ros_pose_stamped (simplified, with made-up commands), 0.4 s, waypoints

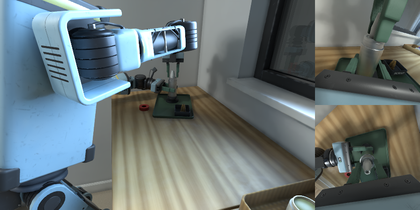R 612 -98 158, 1 -1 -100, 50 -86 1, 37. L 615 -107 79, 30 -95 -11, -95 -30 0, 47. Base. Camera -222 -613 421, 73 54 -41, 59 -80 -1
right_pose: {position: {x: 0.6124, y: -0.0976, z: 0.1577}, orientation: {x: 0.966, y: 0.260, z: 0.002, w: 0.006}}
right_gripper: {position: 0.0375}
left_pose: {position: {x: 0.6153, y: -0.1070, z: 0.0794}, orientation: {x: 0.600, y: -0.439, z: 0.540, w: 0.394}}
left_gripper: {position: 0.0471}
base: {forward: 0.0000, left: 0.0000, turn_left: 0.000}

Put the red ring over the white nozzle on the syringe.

right_pose: {position: {x: 0.5838, y: -0.0996, z: 0.1829}, orientation: {x: 0.966, y: 0.260, z: 0.002, w: 0.006}}
right_gripper: {position: 0.0475}
left_pose: {position: {x: 0.6151, y: -0.1066, z: 0.0782}, orientation: {x: 0.599, y: -0.442, z: 0.540, w: 0.393}}
left_gripper: {position: 0.0373}
base: {forward: -0.0008, left: -0.0001, turn_left: 0.000}
